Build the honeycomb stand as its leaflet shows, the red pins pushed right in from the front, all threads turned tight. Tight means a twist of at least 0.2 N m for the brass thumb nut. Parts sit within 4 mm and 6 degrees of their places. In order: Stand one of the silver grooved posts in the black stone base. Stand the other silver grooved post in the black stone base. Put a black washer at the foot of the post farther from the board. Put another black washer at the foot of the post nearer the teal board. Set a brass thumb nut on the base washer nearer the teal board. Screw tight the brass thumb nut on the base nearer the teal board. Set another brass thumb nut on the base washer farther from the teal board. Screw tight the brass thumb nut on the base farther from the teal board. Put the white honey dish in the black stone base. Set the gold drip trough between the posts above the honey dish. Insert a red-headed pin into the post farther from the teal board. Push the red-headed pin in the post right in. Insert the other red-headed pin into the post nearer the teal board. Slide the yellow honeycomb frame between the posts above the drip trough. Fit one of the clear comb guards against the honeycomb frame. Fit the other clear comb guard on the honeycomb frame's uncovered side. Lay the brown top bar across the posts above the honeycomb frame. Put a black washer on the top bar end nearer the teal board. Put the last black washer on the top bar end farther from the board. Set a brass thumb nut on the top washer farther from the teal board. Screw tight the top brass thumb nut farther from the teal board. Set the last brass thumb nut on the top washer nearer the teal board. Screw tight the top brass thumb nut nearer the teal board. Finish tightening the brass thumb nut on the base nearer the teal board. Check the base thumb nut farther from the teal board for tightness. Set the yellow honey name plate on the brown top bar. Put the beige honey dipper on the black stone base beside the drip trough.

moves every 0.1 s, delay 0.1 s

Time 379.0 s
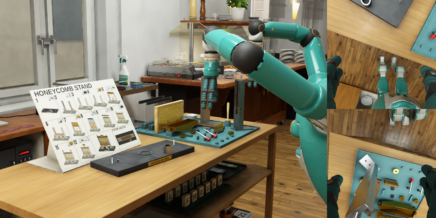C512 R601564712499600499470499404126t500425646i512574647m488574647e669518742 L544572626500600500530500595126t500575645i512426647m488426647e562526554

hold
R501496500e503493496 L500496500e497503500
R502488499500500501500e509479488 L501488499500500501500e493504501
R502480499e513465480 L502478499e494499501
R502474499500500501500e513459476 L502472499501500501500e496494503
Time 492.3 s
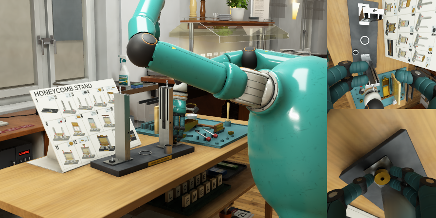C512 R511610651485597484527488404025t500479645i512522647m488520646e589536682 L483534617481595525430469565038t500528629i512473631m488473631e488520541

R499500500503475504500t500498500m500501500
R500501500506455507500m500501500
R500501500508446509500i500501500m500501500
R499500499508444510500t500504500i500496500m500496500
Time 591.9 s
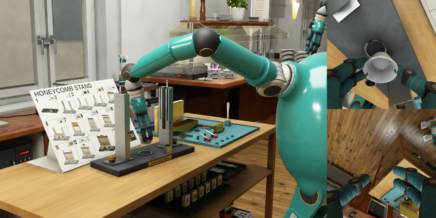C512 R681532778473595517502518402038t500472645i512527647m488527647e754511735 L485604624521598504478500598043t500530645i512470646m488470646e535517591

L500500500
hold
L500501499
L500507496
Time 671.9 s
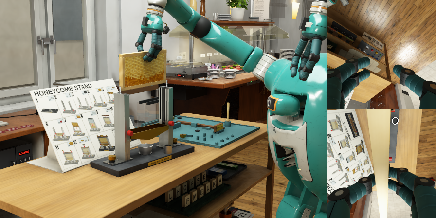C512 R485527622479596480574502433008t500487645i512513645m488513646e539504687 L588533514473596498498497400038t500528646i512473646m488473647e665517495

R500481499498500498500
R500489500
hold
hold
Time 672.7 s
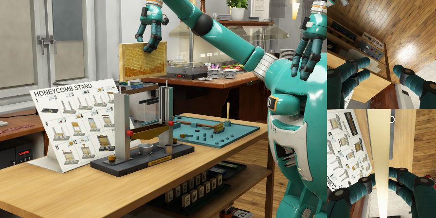C512 R486522622481596478574500433008t500487645i512513645m488513646e539502684 L589533514473596498498497400038t500528646i512473646m488473647e665517495

R513501488499500499500
R517501484e503495499
R518502482
R518502483499500499500
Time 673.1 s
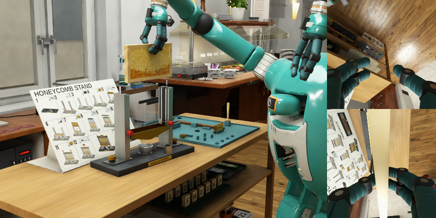C512 R492523615481596477574499433008t500487645i512513645m488513646e540501684 L589533514473596498498497400038t500528646i512473646m488473647e665517495

R517502483
R515502485
R514501487
R508500493500500499500
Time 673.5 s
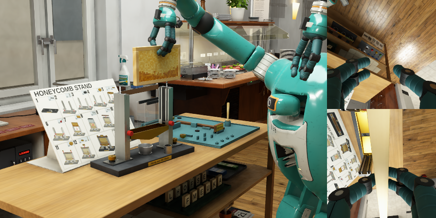C512 R498524609482596477574497433008t500487645i512513645m488513646e540500682 L588534514473596498498497400038t500528646i512473646m488473647e665517495

R503499498i500485494m500484494
hold
hold
R494499507
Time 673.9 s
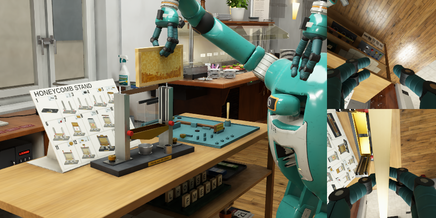C512 R500524608483596477574497433008t500488645i512513646m488513647e540500682 L588534514473596498498497400038t500528646i512473646m488473647e665517495

R487499513
R483499517
R483499517
R483499517499500501500
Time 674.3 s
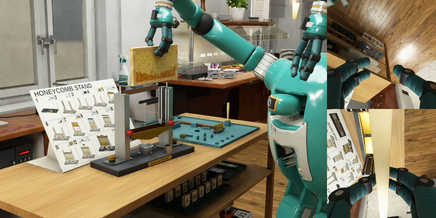C512 R493524615483596476574497433008t500488645i512513646m488513647e540502684 L588534514473596498498497400038t500528646i512473646m488473647e665517495

R483499517
R484501516
R486504514
R491508509
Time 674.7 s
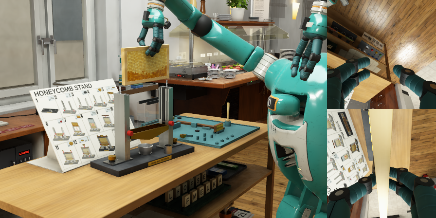C512 R486526621482595476574497433008t500488645i512513646m488513647e539504686 L589534514473596498498497400038t500528646i512473646m488473647e665517495

R497509503
R501507500
R501503500
hold
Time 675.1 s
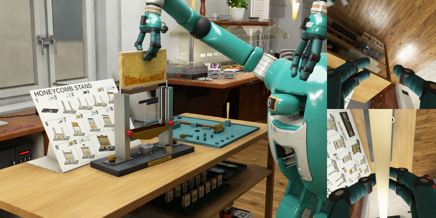C512 R485529622482595476574497433008t500488645i512513646m488513647e538505688 L589534514473596498498497400038t500528646i512473646m488473647e665517495

hold
hold
R501498499499500498500
R501499499499499496500
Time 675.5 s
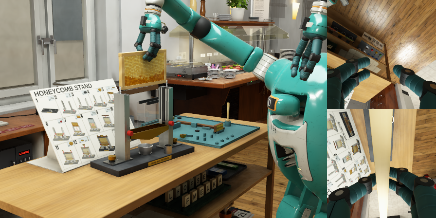C512 R485529622483595476574496433008t500488645i512513646m488513647e538505688 L589534514473596498498497400038t500528646i512473646m488473647e665517495

R499500499501499497500
R499501498502500498500
R500502498
R500504500
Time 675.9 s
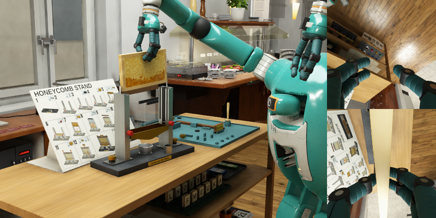C512 R485530621487596476574494434008t500488645i512513646m488513647e537506685 L588534514473596498498497400038t500528646i512473646m488473647e665517495

R500505501
R500504501
R499502499
hold
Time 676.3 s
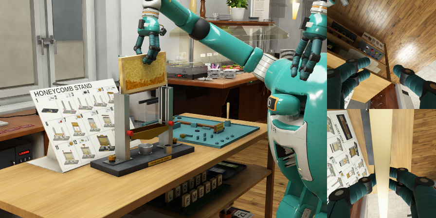C512 R485532622487596476574494433008t500488645i512513646m488513647e537507686 L588534514473596498498497400038t500528646i512473646m488473647e665517495

R500500499
hold
R501501502498500501500
R502502503497500503500
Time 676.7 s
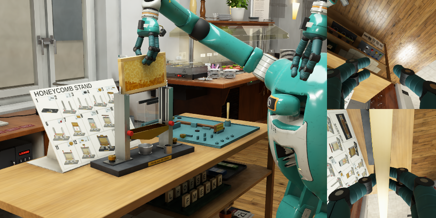C512 R484533621487596476574494433008t500488645i512513646m488513647e537507686 L589534514473596498498497400038t500528646i512473646m488473647e665517495

R503504503497500503500
R504504503497500503500
R503506502
R502507501
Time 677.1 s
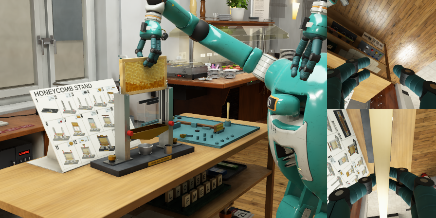C512 R485535622482594472575494434008t500488645i512513646m488513647e537508692 L589534514473596498498497400038t500528646i512473646m488473647e665517495

R501508501
R501507501
hold
hold
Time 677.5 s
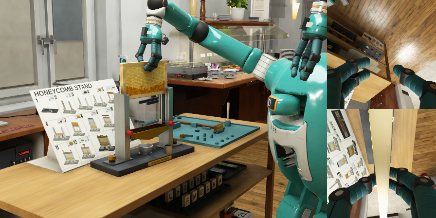C512 R486539623483594472575494434008t500488645i512513646m488513647e537510695 L588534514473596498498497400038t500528646i512473646m488473647e665517495

hold
R500499500
hold
hold
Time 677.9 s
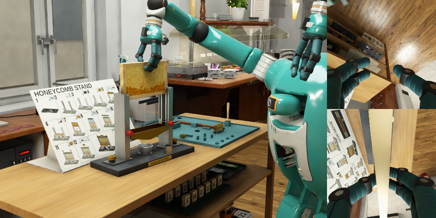C512 R486539623483594472575494434008t500488645i512513646m488513647e537510695 L589534514473596498498497400038t500528646i512473646m488473647e665517495

hold
hold
hold
hold
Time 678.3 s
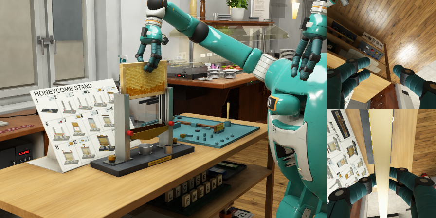C512 R486539623483594472575494434008t500488645i512513646m488513647e537510695 L589534514473596498498497400038t500528646i512473646m488473647e665517495

hold
hold
hold
hold
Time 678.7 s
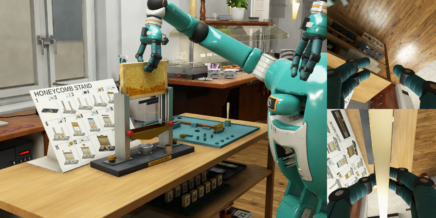C512 R486539623483594472575494434008t500488645i512513646m488513647e537510695 L589534514473596498498497400038t500528646i512473646m488473647e665517495

R501509500
R501519500
R500527501
R500529501e499508509
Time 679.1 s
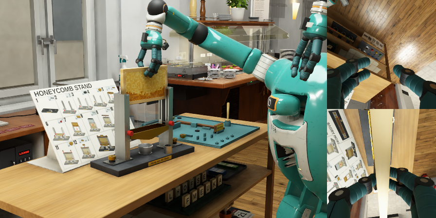C512 R486545622483594472575494434008t500488645i512513646m488513647e537512696 L589534514473596498498497400038t500528646i512473646m488473647e665517495

R500530500e499508508
R500529501e498509507
R500527501e497510505
R500521500e499507505
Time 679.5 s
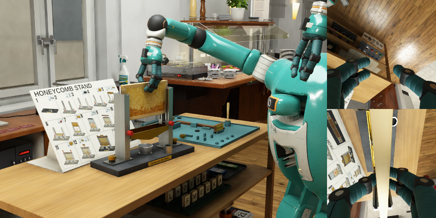C512 R486560622483594472574494433008t500488645i512513646m488513647e535517700 L589534514473596498498497400038t500528646i512473646m488473647e665517495

R501514501
R501509501
R500503500
R500501500
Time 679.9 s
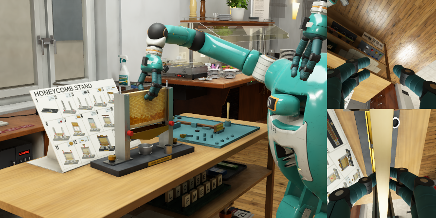C512 R486565622483594472574494433008t500488645i512513646m488513647e535518701 L589534514473596498498497400038t500528646i512473647m488473647e665517495

hold
hold
hold
hold
